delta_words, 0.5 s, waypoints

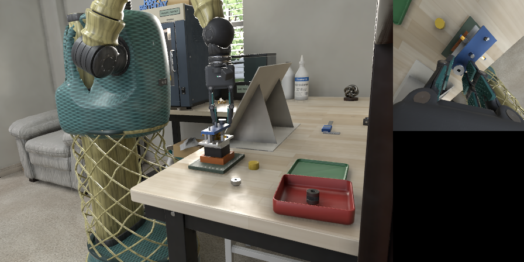R 65 163 850, 0 100 0, -99 0 12, 30. Camera 1054, -1 23 97, 100 6 0

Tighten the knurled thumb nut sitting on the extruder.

R down 1 tipaway 0 close 30
